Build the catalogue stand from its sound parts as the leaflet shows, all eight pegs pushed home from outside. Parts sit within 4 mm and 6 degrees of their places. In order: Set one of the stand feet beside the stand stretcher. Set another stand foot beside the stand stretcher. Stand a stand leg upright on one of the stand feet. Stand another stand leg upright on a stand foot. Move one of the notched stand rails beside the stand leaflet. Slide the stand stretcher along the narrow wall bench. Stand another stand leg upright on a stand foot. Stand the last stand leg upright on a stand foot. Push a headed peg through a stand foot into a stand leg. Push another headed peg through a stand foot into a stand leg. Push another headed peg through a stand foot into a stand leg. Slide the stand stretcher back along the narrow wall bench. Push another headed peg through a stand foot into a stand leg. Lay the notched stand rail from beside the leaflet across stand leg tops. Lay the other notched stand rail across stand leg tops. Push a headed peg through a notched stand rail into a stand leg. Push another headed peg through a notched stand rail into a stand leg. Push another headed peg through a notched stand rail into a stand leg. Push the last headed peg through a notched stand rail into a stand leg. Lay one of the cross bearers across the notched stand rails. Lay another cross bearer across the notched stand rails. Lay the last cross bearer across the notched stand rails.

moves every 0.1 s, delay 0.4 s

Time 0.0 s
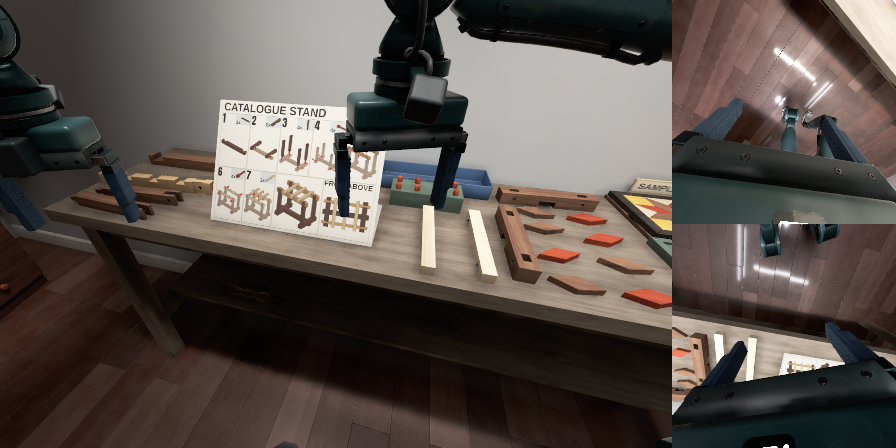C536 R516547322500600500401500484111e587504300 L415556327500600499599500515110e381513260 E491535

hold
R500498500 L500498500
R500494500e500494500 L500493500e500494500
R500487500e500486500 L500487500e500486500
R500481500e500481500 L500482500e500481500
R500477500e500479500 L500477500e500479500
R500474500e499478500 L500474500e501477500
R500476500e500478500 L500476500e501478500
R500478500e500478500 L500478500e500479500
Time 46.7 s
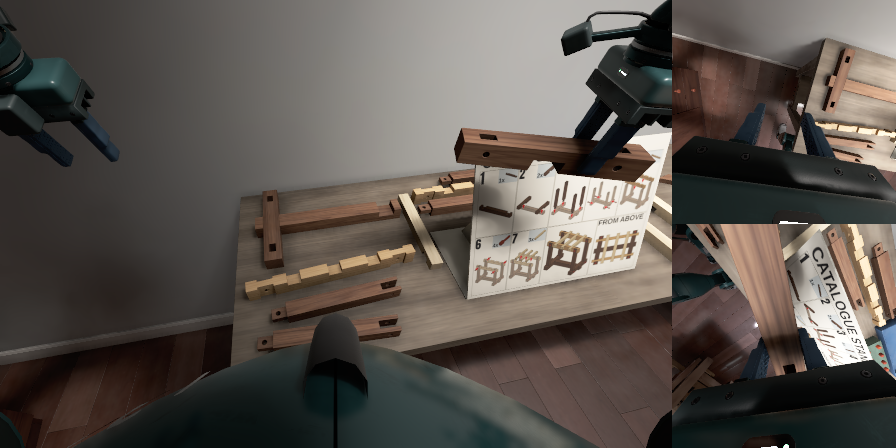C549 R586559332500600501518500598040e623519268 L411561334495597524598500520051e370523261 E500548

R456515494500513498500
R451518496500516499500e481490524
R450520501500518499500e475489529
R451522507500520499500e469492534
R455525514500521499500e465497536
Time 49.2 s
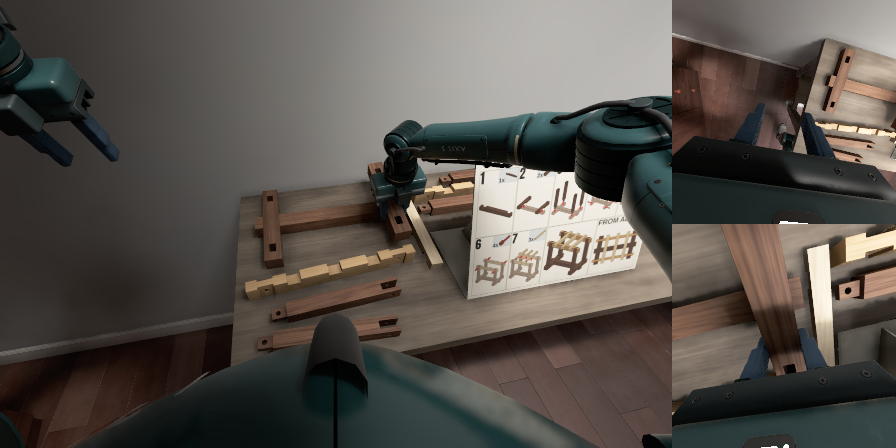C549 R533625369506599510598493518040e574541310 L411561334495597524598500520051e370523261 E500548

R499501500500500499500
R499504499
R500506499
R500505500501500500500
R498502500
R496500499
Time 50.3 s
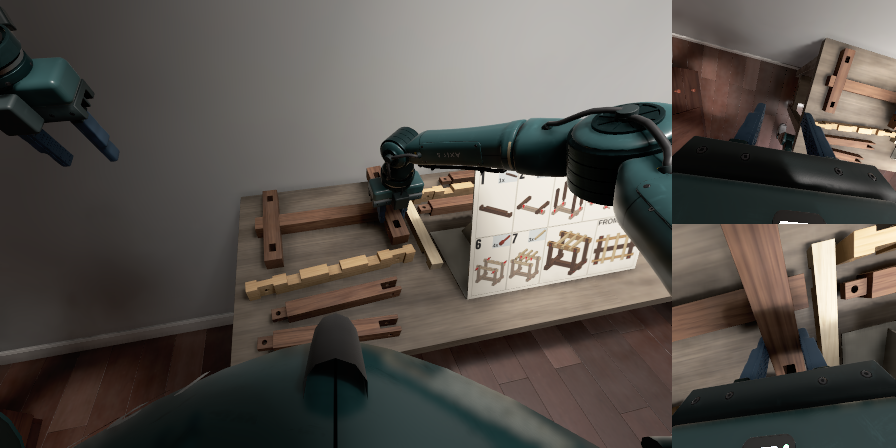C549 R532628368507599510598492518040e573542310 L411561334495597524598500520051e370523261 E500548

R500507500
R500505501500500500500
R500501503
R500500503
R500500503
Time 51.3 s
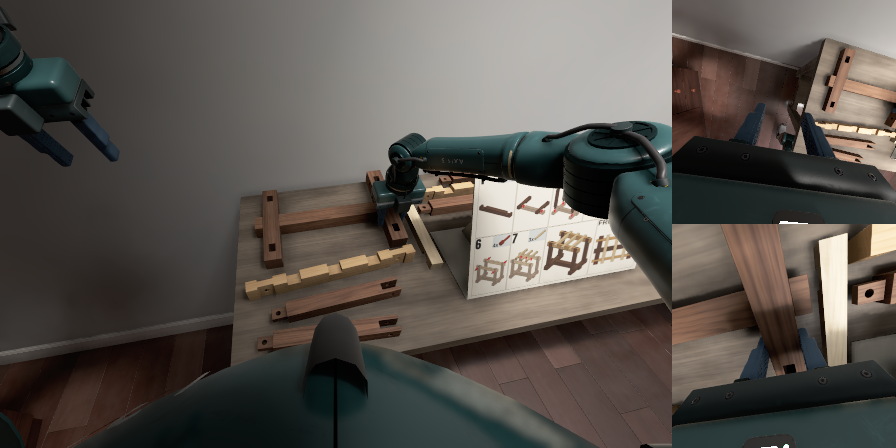C549 R532632370498600508598500519040e574547310 L411561334495597524598500520051e370523261 E500548

R501508499
R501507499500500500500
R501505499
hold
hold
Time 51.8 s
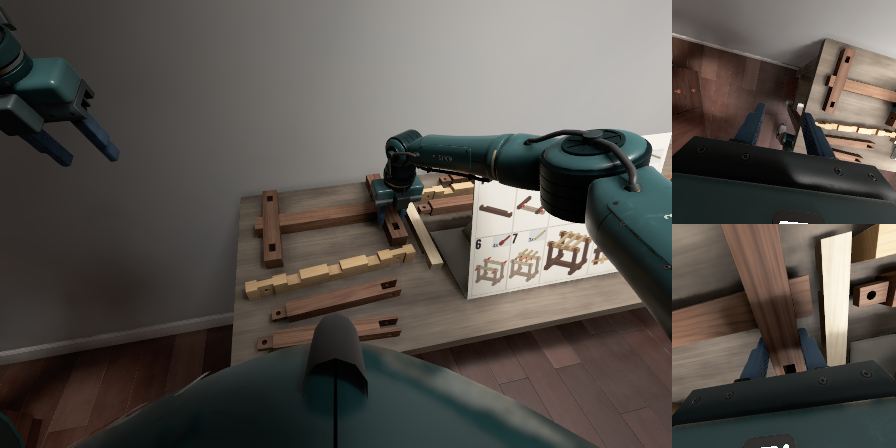C549 R532633370500600500598500518040e569549310 L411561334495597524598500520051e370523261 E500548

R500500500
hold
R500501500500500500511 L500500500500500500492
hold
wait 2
R500499500 L501501499
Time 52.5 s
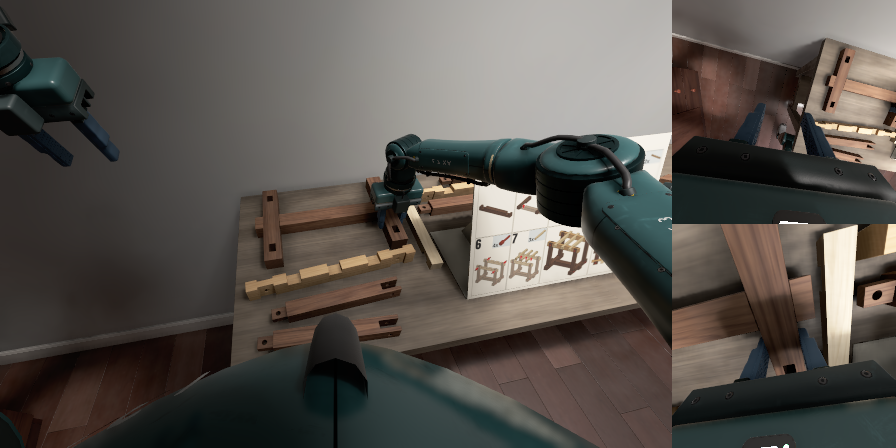C549 R533635369500600500598500518040e569551310 L411561334495597524598500520051e370523261 E500548

R500496500 L504504498499503502500
R500491500 L509508495498506503500
R500483500 L518516490496511506500
R500475498e507479501 L525523486494516509500
R500466493500501499500e512472500 L532529483492520511500
R500461486500503498500 L536532481491523512500
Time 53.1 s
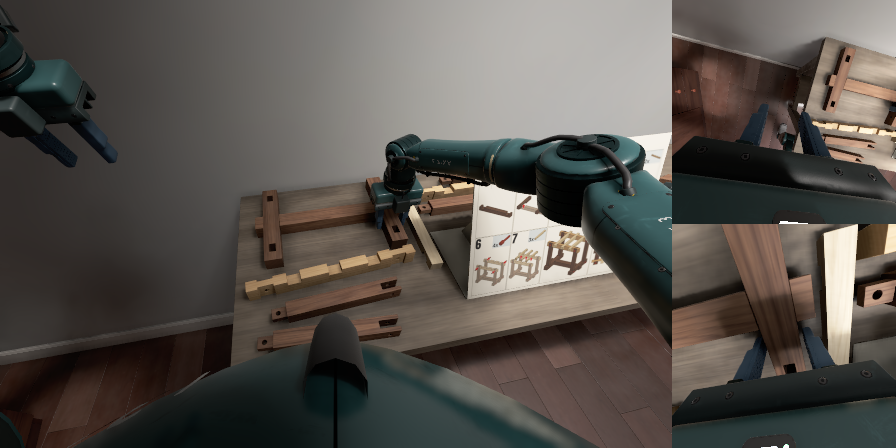C549 R533635369500600500598500518051e569551310 L412561333494597524598501518043e370523261 E500548

R501456478500504497500 L538532480491524512500
R502453471500505495500 L538532480490524511500
R503452467500505495500 L538532480489523510500e530495538
R505451466500505495500 L539532480488523509500e536497540
R509450467500505495500 L540532478488524508500e541503540
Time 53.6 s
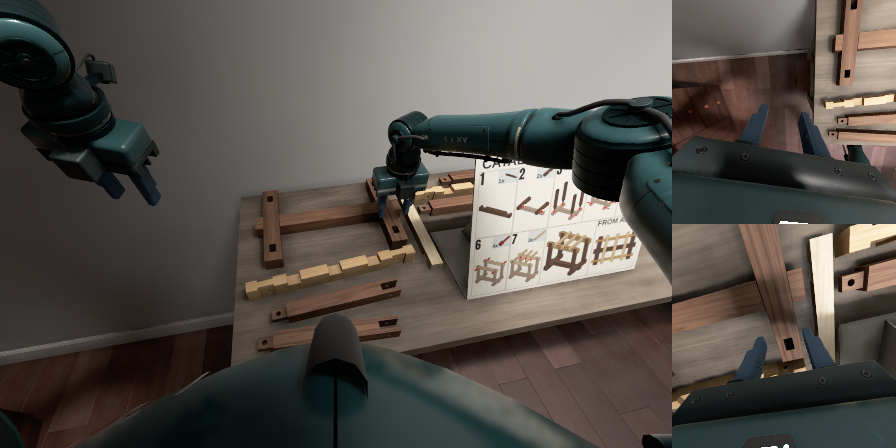C549 R532620366501600501599499517051e575539310 L426575325484597516597518485043e375521271 E500548

R512450470500503496500 L539532477487524508500e545508539
R516451472 L539533477486524508500e551513538
R521455475500499499500 L539532478486523508500e554517534
R528460477500496501500 L538532477485523508500e557521529
R534466480499494503500 L535532478485523508500
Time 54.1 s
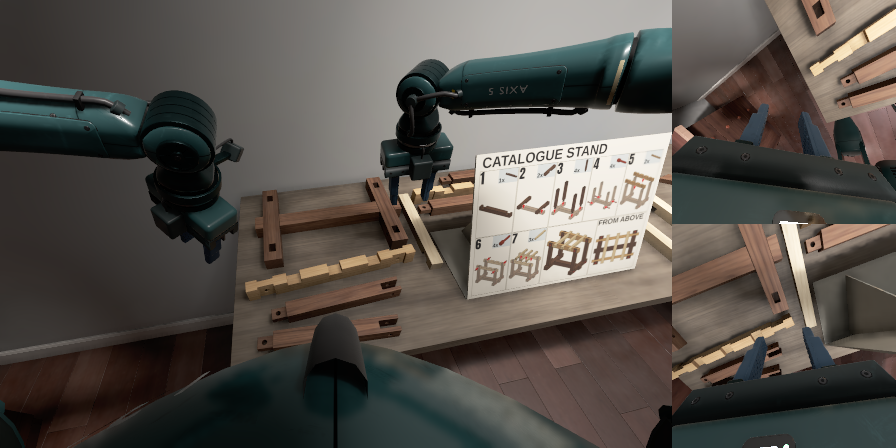C549 R535593350511599502599489508051e586519303 L447592314470595506575527440043e393520292 E500548

R541473485499495504500 L532532480485521507500
R548479488499495504500 L527532483486518506500
R552484491498496504500 L520528487489514505500
R552487494498497503500 L513523492493510503500
R549489497498498503500e521510473 L507516496496505501500
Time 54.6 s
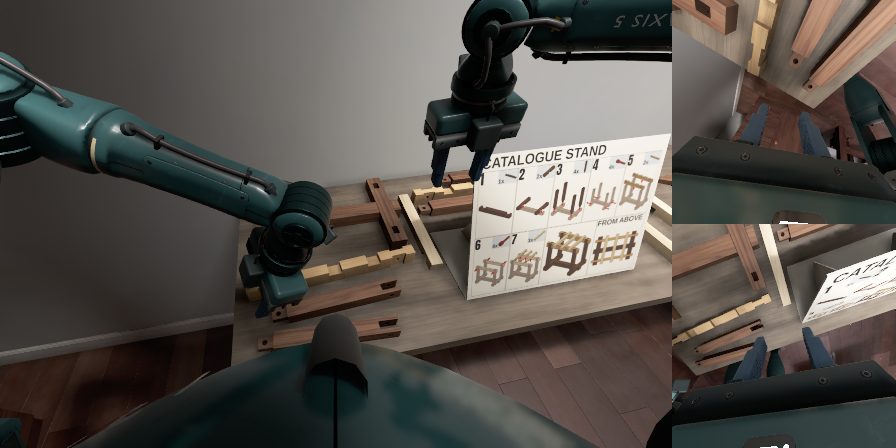C549 R549571336511599504599489512051e603509289 L468610301456590497537515408043e424530310 E500548

R543491499498499503500 L502509499
R531494500498500502500
R520497501 L500501500
R509499501499500500500
hold
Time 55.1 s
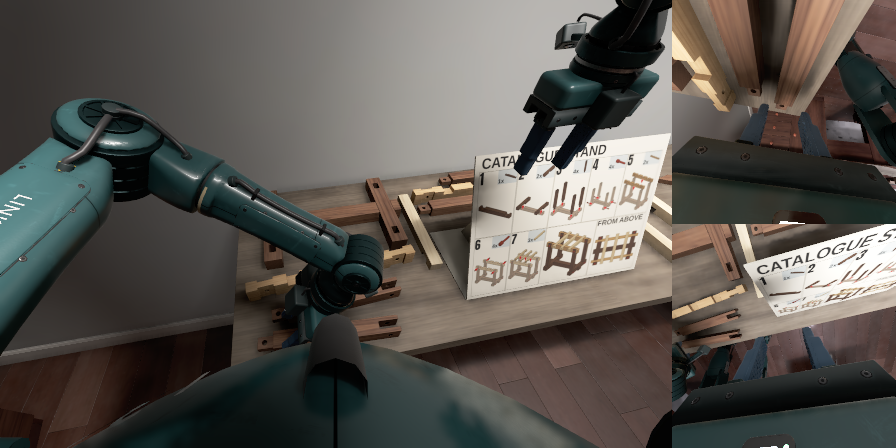C549 R576561332503600503598496519051e620514271 L478624295447585492514499401043e441543312 E500548

R500500500
hold
hold
L500504500
L500510501
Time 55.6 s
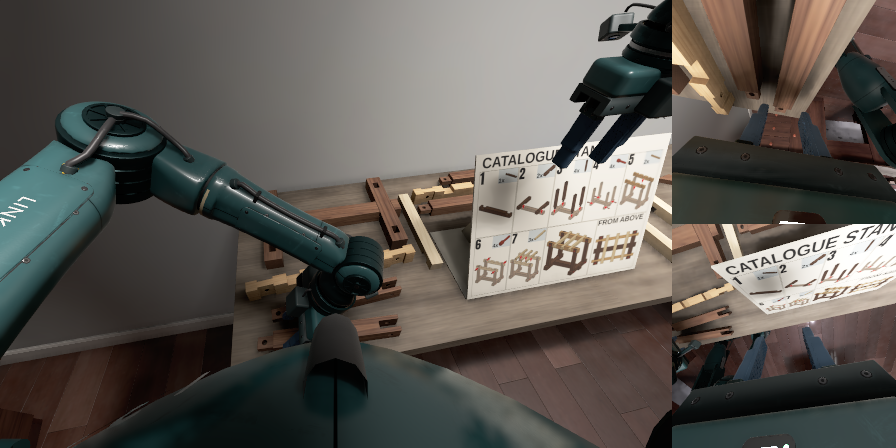C549 R586559332501600500598499519051e623516268 L478625295448585492514499401043e441543312 E500548

L500516501
L500519500
L500520499
L500518501e506508499
L500513500
L500507500
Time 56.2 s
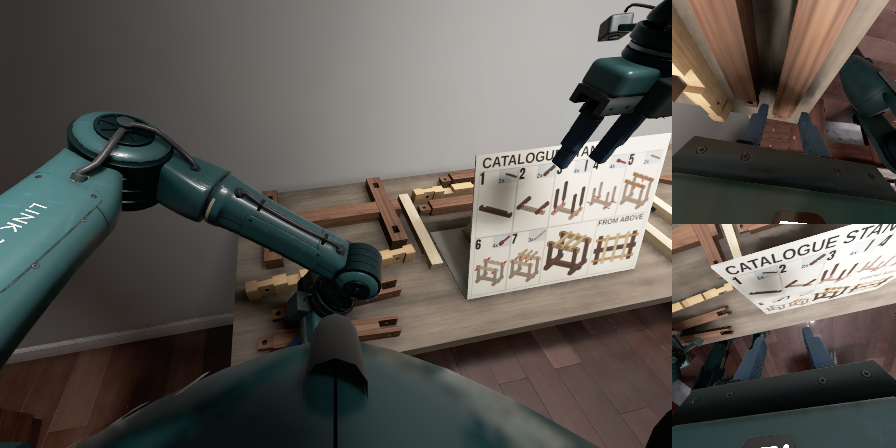C549 R586559332501600500598499519051e623516268 L478629295448585492514499401043e441546312 E500548

L500504500
hold
hold
hold
L500500500500500500460
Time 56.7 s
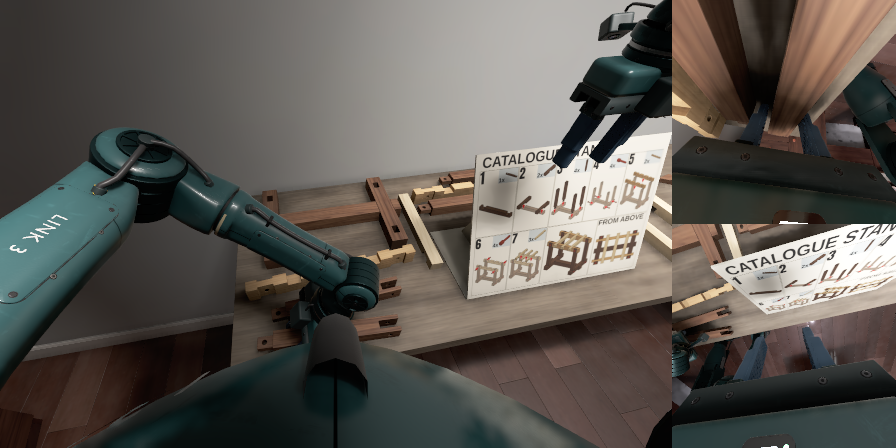C549 R586559332501600500598499519051e622516268 L478637295448585492514499401043e444550311 E500548

L500500500500500500460
L500500500500500500460
L500500500500500500467
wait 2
L500498500
L500495500
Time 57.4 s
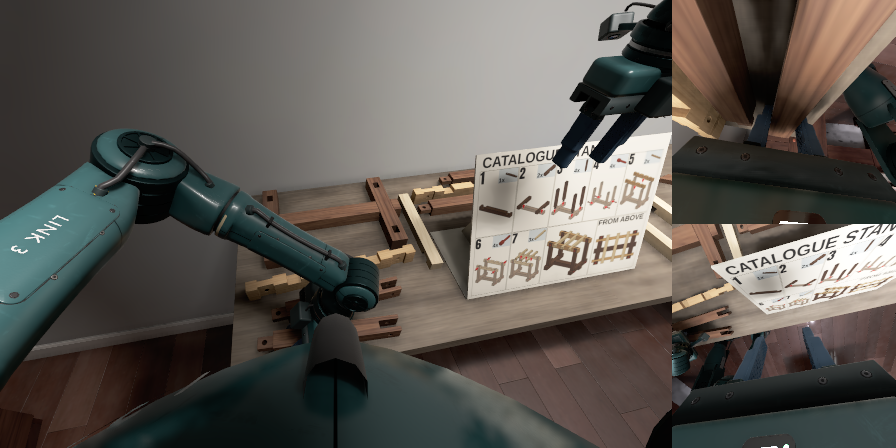C549 R586559332501600500598499519051e622516268 L478637295448585492514499401032e444550311 E500548

L500487500
L500479500500500499500
L499470503500500495500
L497464508501500490500
L495461516502500484500
L493462525503500478500
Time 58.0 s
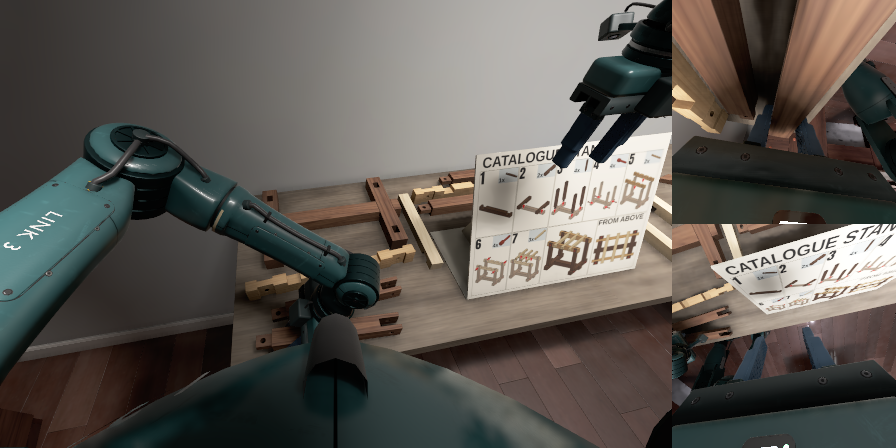C549 R586559332501600500598499519051e622516268 L478633295448585492514499401032e443549312 E500548

L491466533504500472500
L489471540504501468500e422488468
L487476543505502467500e428498461
L487480544505502467500
L487486545506501467500
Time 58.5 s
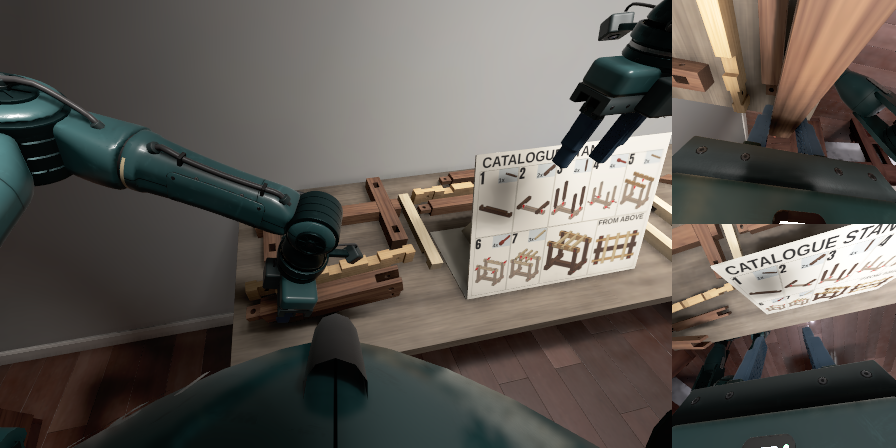C549 R586559332501600500598499519051e622516268 L475614304474597496513499401032e423535310 E500548

L488493544508500467500
L491501540508499469500
L494509537508498471500
L495515532508498476500
L497518524507498483500
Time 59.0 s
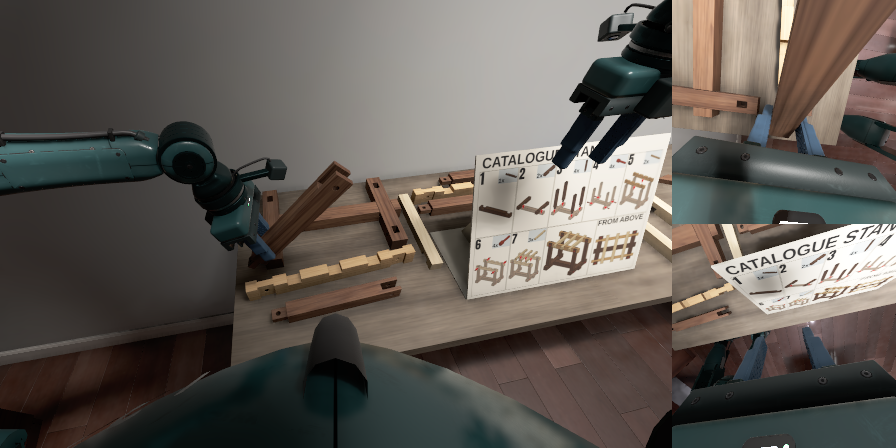C549 R586559332501600500598499519051e623516268 L469604325530595504511500401032e387537290 E500548

L499518515505498489500
L500515507
L500510502
L501506500500500499500e501499502
L501503499e501499502
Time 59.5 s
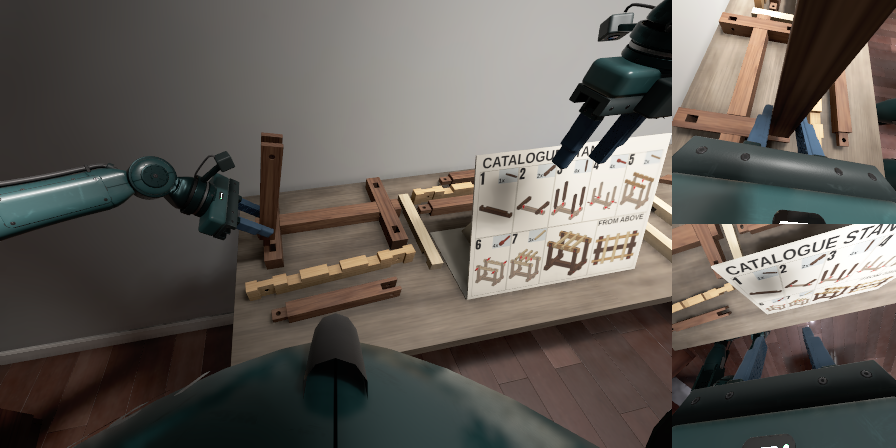C549 R586559332501600500598499519051e623516268 L466610345571568519517509402032e379551279 E500548

L501501499
L500501499
hold
hold
hold
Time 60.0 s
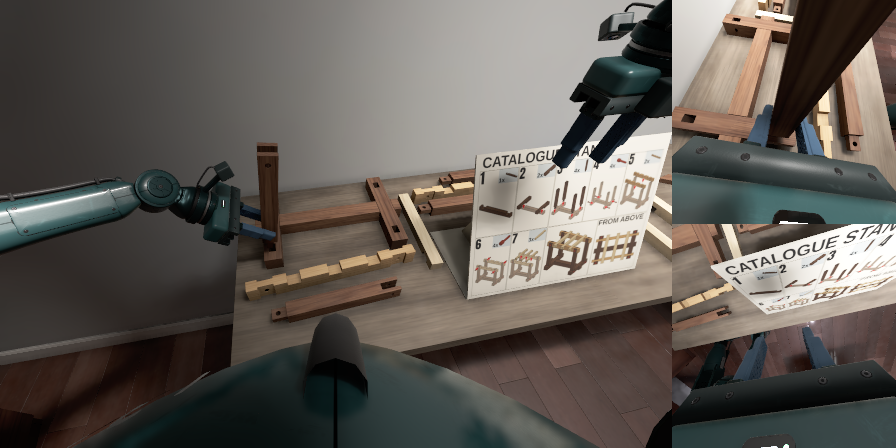C549 R586559332501600500598499519051e622516268 L465614346573565520518510402032e380554279 E500548

L501502500
L501504500
L500505500
L500504500
L502502499
L503501498
L503501498
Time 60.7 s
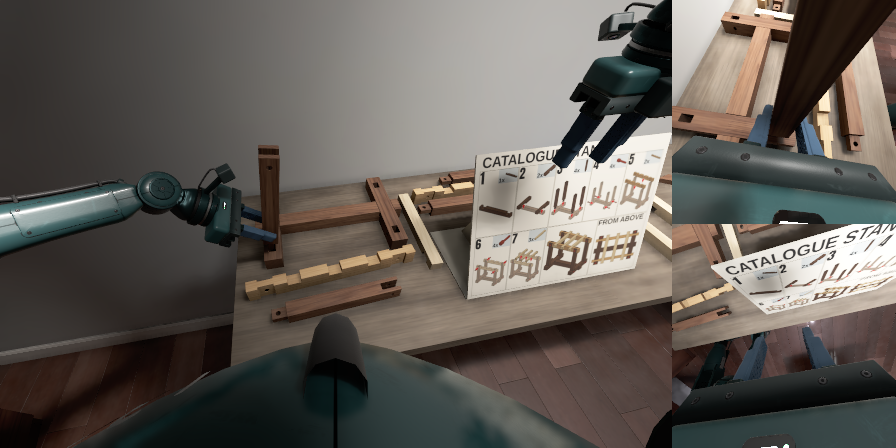C549 R586559332501600500598499519051e622516268 L466615346573565520518510402032e380555279 E500548

L502500498
L499500499497500495500
L496501501495500490500
L494503502495500488500
L495503502496500489500
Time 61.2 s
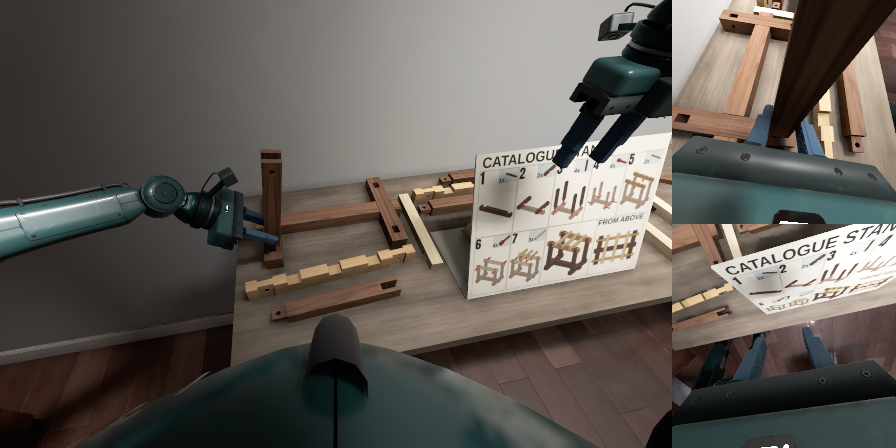C549 R586559332501600500598499519051e622516268 L467616345573565520518510402032e381556279 E500548

L496506502498500493500
L498509501499500498500
L498510501
L498510501
L499508501
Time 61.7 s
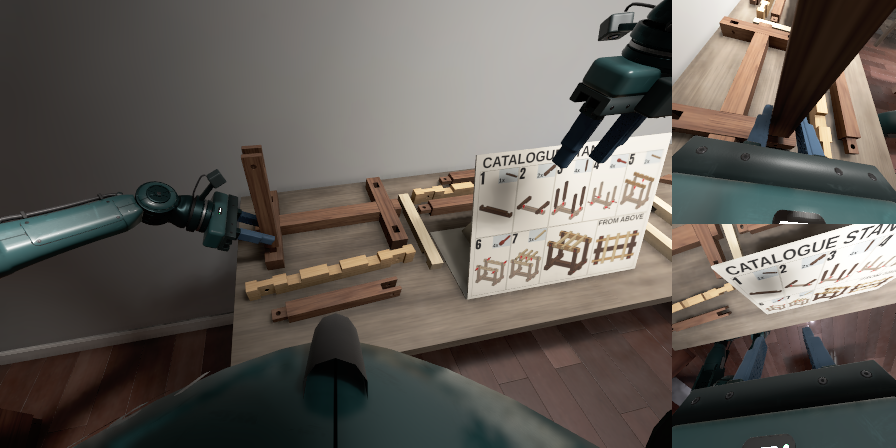C549 R586559332501600500598499519051e623516268 L465617346581556516519501402032e381562277 E500548

L500506501
hold
hold
R500500500500500500492 L500501500500500500511
hold
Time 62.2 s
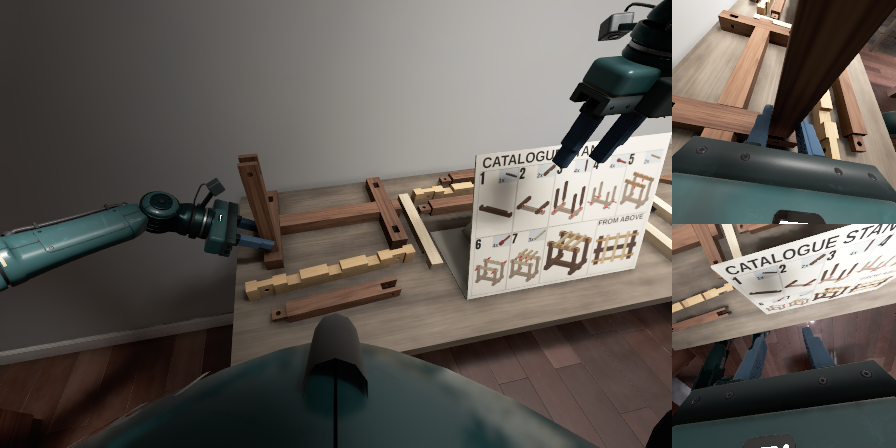C549 R586559332501600500598499519051e622516268 L464623346583553515519499402032e383566277 E500548

L500501500
hold
R499500500 L499500500
R494503499500498501500 L497498499
R486508497500495503500 L494496499
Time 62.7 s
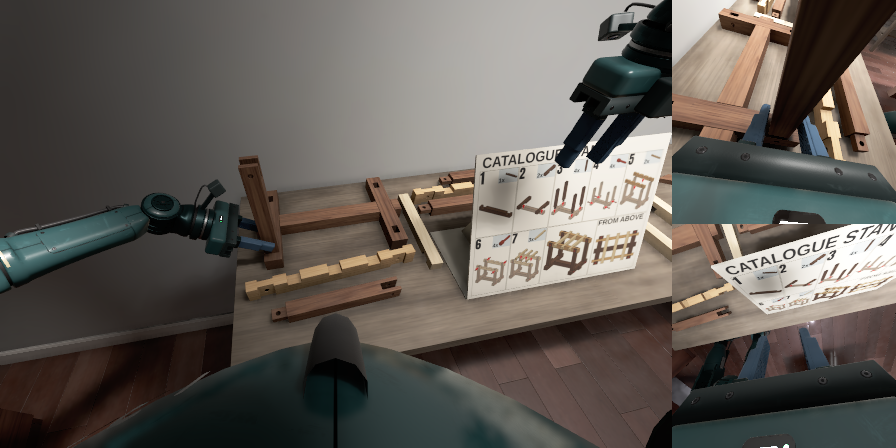C549 R586559332501600500598499519043e622516268 L464623346583553515519499402043e383566277 E500548

R475514495501491505500 L489493498
R464520493501488506500 L483488497
R455524492501485507500e496502508 L476481495500500501500e486483488
R451525491502483508500e495502511 L471475493500499503500
R450525491503482509500e494504513 L470470491500499506500
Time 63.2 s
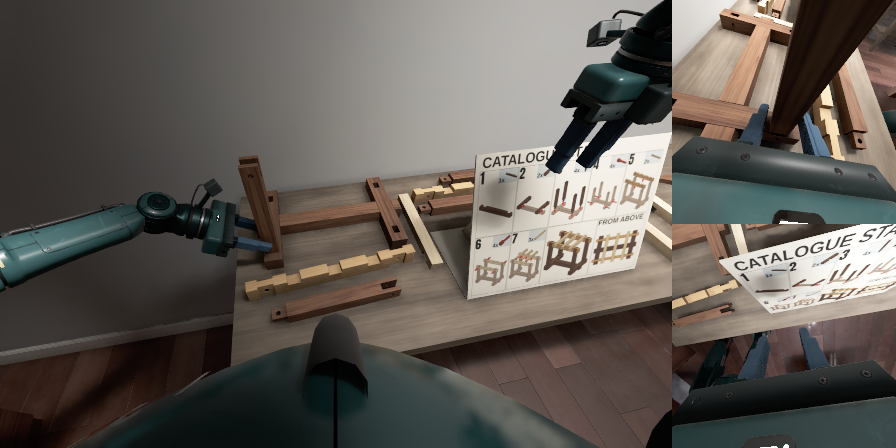C549 R581562331498600500597502524043e622516268 L462622346583553515519499402043e382566277 E500548

R450526491503481509500 L469466490499499508500
R449527491504480510500 L469463490497499511500
R448526491505479510500 L470462489496499514500
R447527491506478510500 L472462489495500516500
R446527491506476511500e484512524 L472462489494501518500
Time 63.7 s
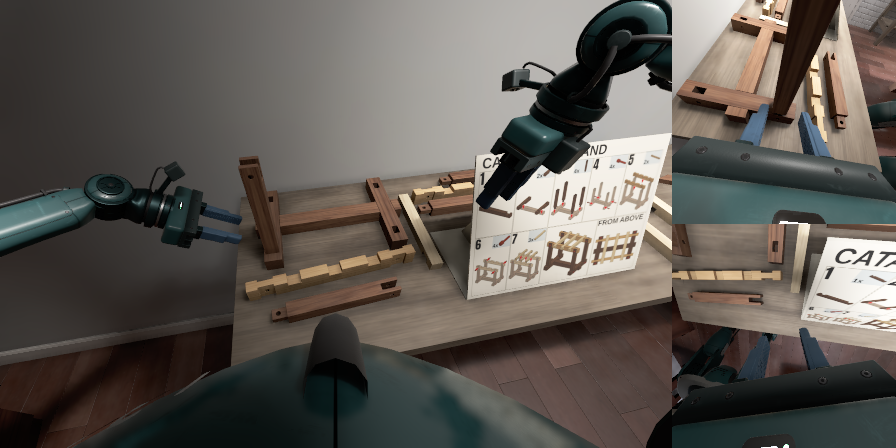C549 R559574327486599501586512549043e620519273 L449611343580557517520500402043e374556269 E500548

R446527490507475512500e480513525 L472462490494502519500
R446528489508475512500e479517525 L472460491494502518500
R446528489508475513500e477521525 L472458492495502517500
R446528489508475513500 L472458493496502517500
R448530489509475513500 L475461495498501515500
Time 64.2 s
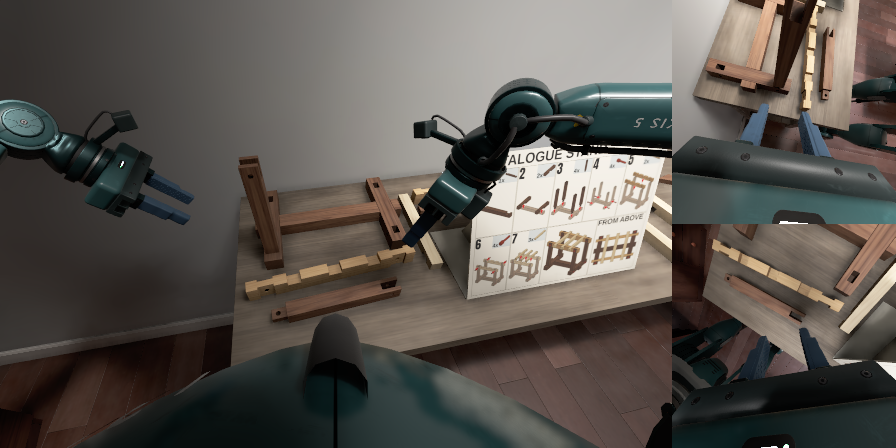C549 R528590322466594499552520583043e613524285 L432588337559580511521498402043e369544262 E500548

R450532489509476514500 L479466496499501513500
R453533490509478514500 L485475497499500509500
R459533491508482512500 L491485499500500506500
R469531493506486510500 L496493500
R479526496504491507500
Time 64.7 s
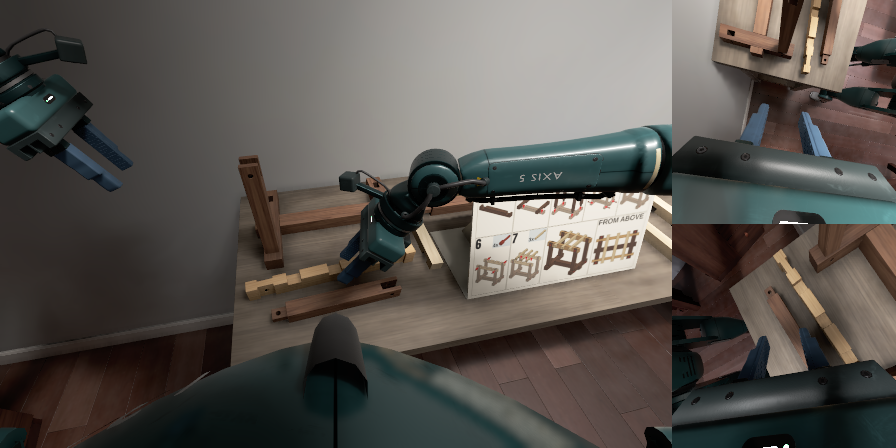C549 R499605315446584491504513599043e599536299 L417566333533594505519498402043e370536264 E500548

R489518498502495504500
R496511499
R500505500
hold
hold
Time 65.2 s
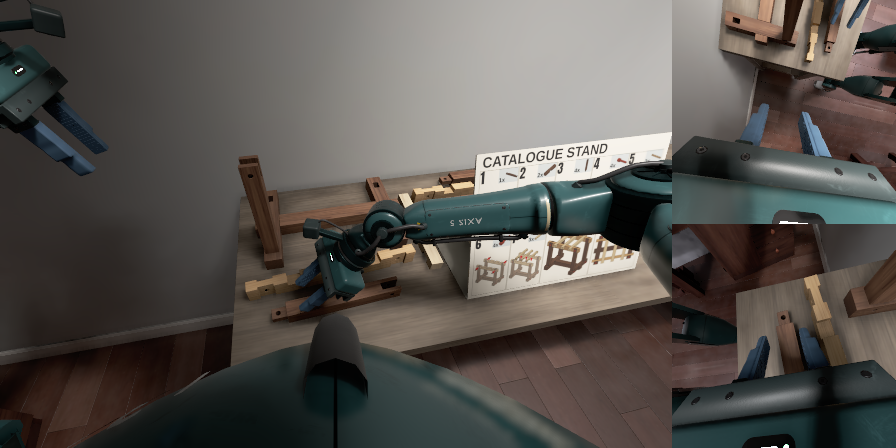C549 R481621311435574483476501597043e587555304 L413561332525597504519500402043e371533265 E500548

hold
R500505500
R500510500
R500516500e496505500
R500519500501500500500e495507500
R500520500
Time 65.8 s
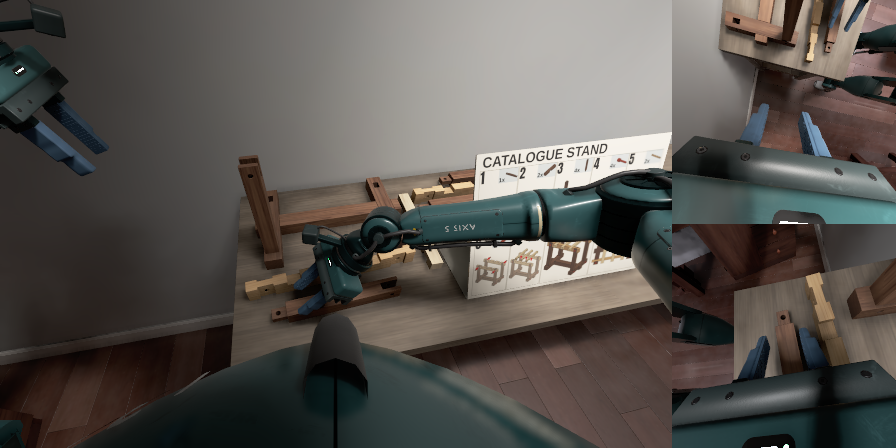C549 R481623311435574483475500597043e586558304 L413561332526597504519500402043e371533265 E500548

R500517500
R500513500 L500499500
R500509499
hold
hold
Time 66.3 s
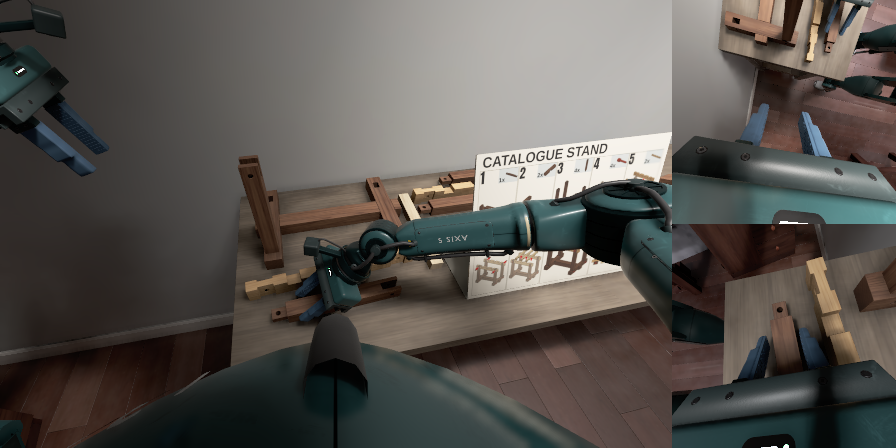C549 R481631311435574483475500597043e584562303 L413561332526597504519499402043e371533265 E500548

hold
R500500500500500500460
R500500500500500500460
R500500500500500500461
hold
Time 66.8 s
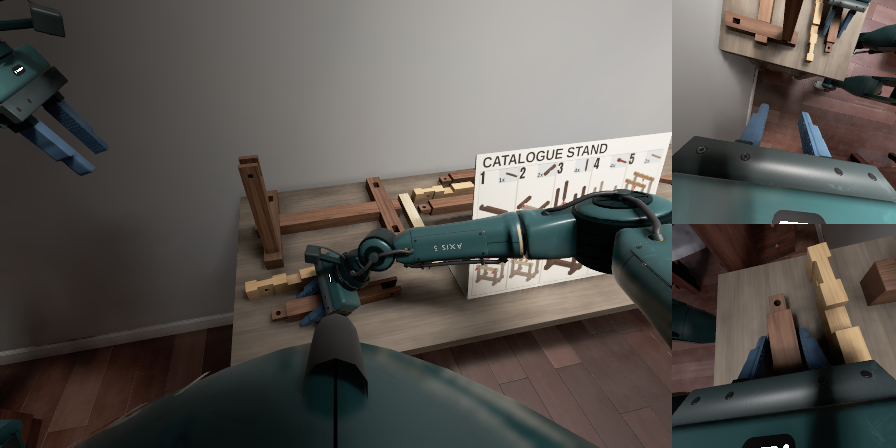C549 R481635311435574483475500597043e583564303 L413560332526597504519500402043e371533265 E500548

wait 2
R500498501
R500495501
R501488500
R501480500500500499500
R505472503501500496500
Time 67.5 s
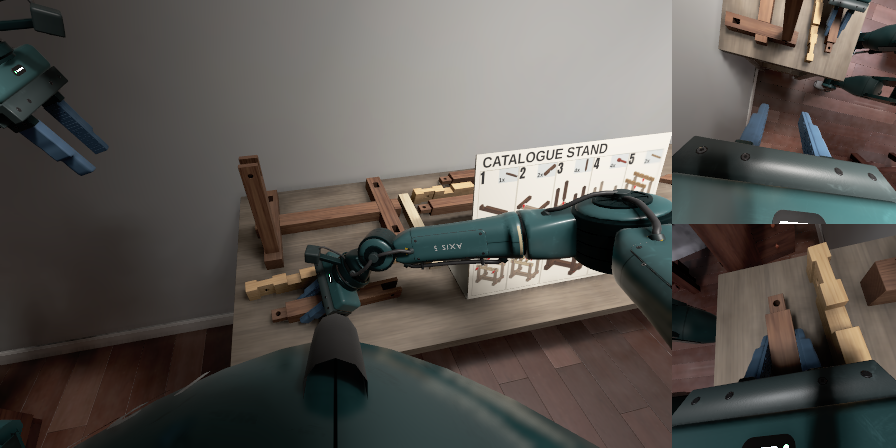C549 R481635311435574483475500597032e583564303 L413560332526597504519500402043e371533265 E500548

R510466505503499492500
R517464510505499487500
R525466517507499481500
R532470525508500476500
R536473531508501474500e486454505
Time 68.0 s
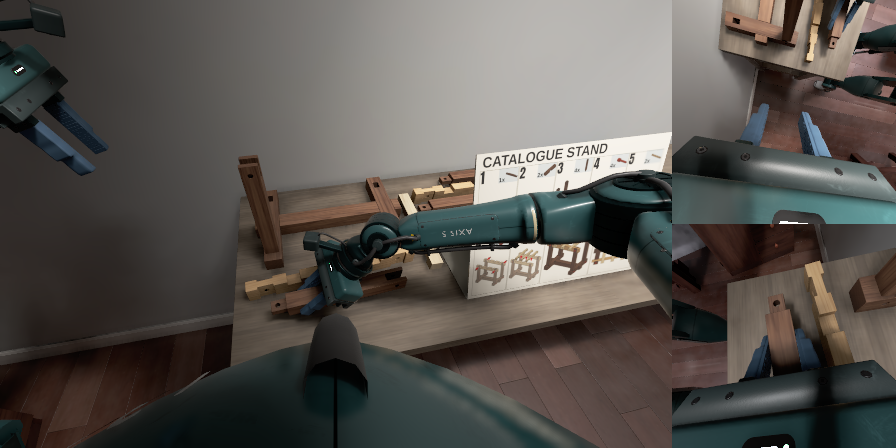C549 R482625312438577484475500597032e585558304 L413560332526597504519499402043e371533265 E500548

R538477536506501472500e482459504
R540480538505502471500e476466504
R541484538504502470500e472474504
R543486539503501469500e468480504
R543491540502501469500
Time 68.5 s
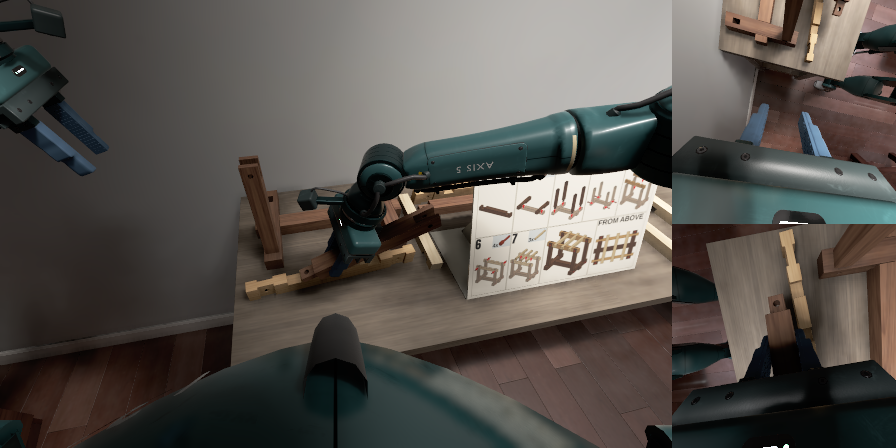C549 R498609324472596496474496597032e583535307 L413561332526597505519500402043e371533265 E500548

R542497540503501469500
R540504539503500471500
R536510536502500475500
R529514531502500480500
R521517524501499485500e481529503
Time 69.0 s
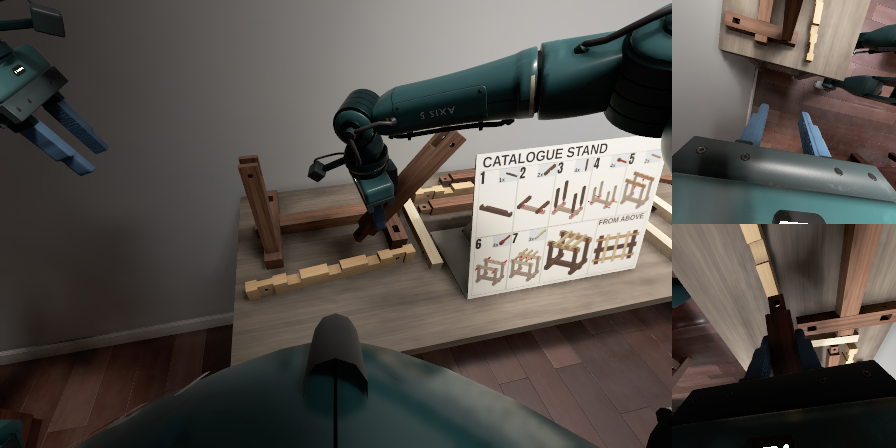C549 R521602345527596502477505597032e569521309 L413560332526597504519500402043e371533265 E500548

R513517515501499490500e488527502
R507515507
R503511503500499498500
R500506500
R499503500500500500500
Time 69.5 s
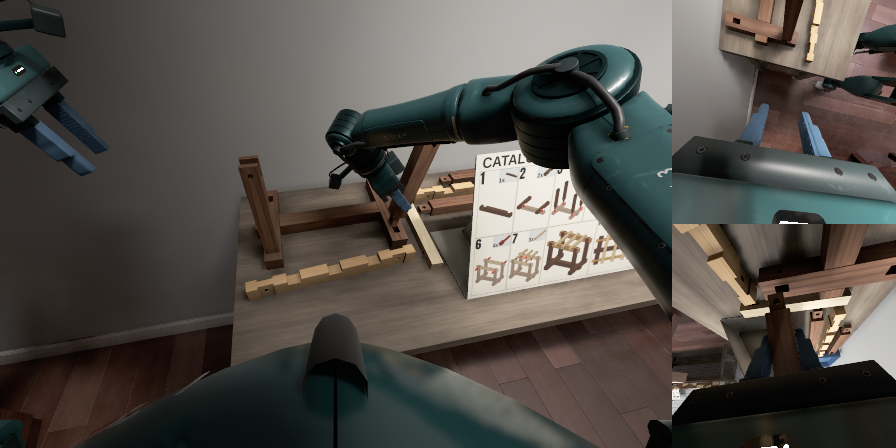C549 R536608361561579504480510598032e553532312 L413561332526597505519500402043e371533265 E500548

R500502500
hold
hold
hold
hold
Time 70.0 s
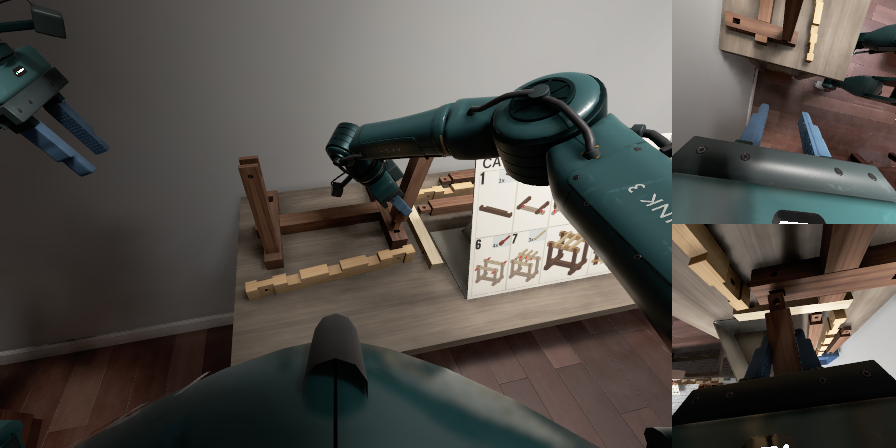C549 R537613362563578505480510598032e551537312 L413561332526597504519500402043e371533265 E500548

R500502500
R501504500
R501505500
R500504500
R500503501
R501502503
R502502504
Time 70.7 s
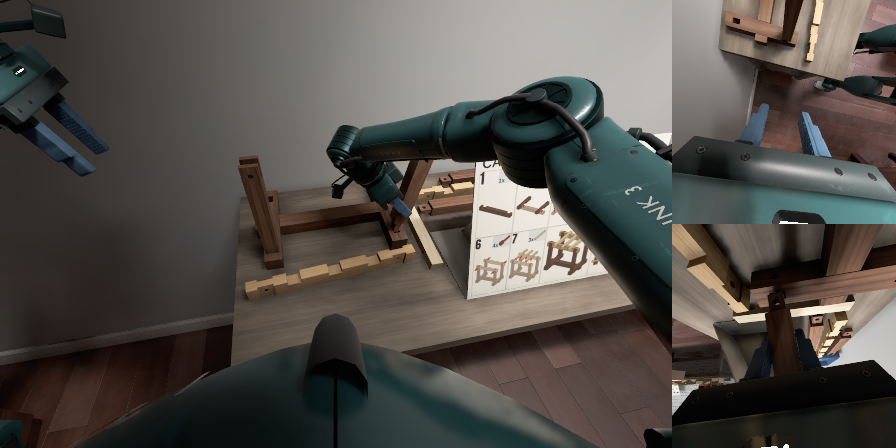C549 R537614362563578504480510598032e551538312 L413561332526597504519500402043e371533265 E500548

R502502503501500499500
R500503500504500496500e500507499
R497504498508500492500
R496505497509500491500
R496508497509500492500
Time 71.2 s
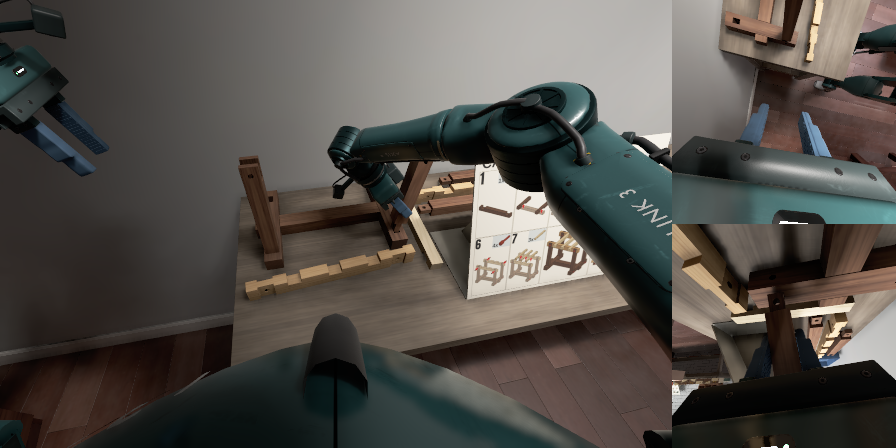C549 R538615363563578504480511597032e551539312 L413561332526597505519500402043e371533265 E500548

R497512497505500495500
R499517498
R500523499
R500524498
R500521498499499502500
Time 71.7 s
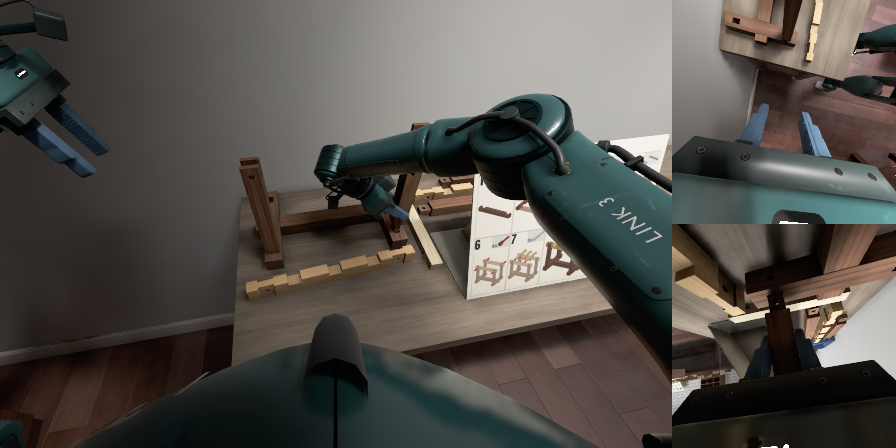C548 R536615362573567514482500598032e547542312 L413561333526597505519500402043e371534266 E500548

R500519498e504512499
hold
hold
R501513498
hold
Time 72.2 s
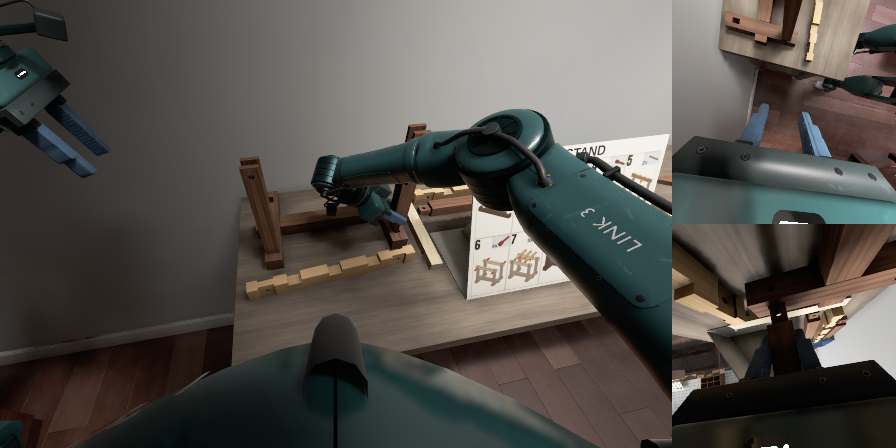C548 R536619362574566515481499598032e544545312 L413561333526597505519500402043e371533266 E500548

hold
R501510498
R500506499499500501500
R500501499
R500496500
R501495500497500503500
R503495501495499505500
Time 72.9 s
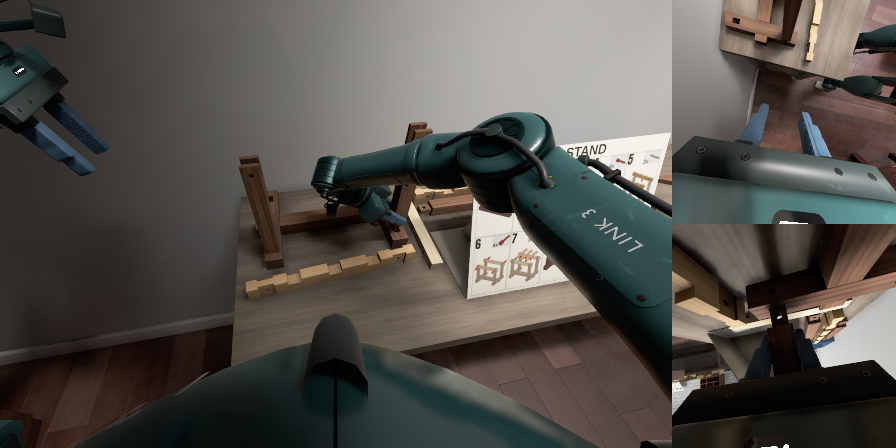C548 R536619362574566515481499598032e545546312 L413561333526597505519500402043e371533266 E500548

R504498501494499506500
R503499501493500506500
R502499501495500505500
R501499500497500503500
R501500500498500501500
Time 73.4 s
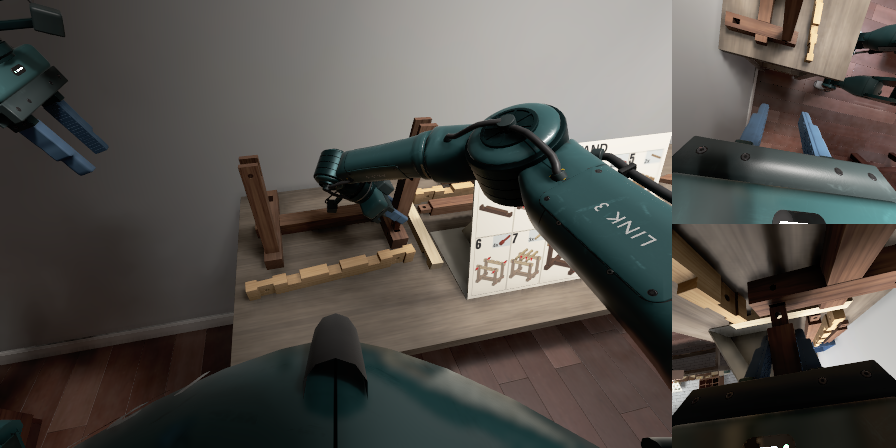C549 R536618361572569512481502598032e548543312 L413560332526597504519499402043e371533265 E500548

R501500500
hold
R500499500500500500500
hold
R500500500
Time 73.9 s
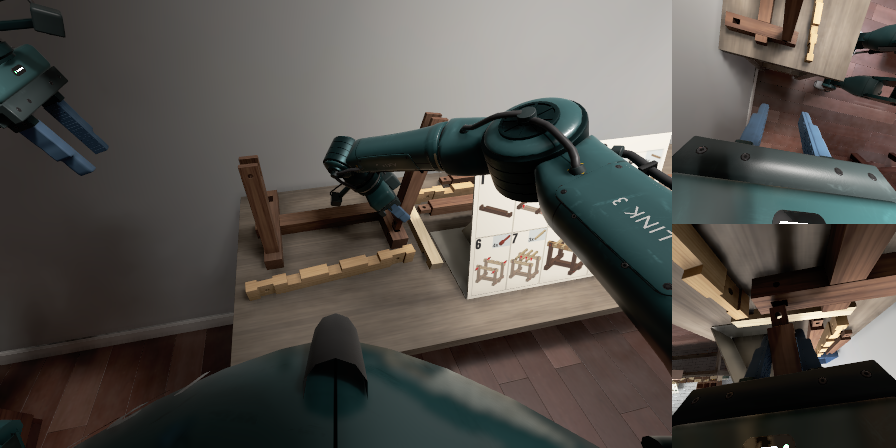C549 R537617362565576506480510597032e551543312 L413560332526597504519500402043e371533265 E500548

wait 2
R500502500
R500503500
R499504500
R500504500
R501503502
